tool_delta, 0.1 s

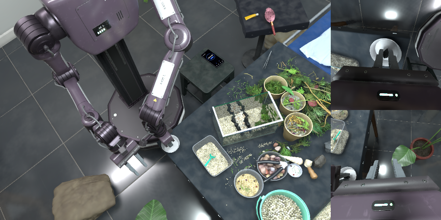R -268 1008 245, 46 74 -49, -67 -7 -74, 36. L -167 1126 387, 18 98 -12, -59 20 78, 13. Camera 1155, -15 89 44, 99 16 0

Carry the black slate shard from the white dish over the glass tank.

R500500500 L496493474499500498487
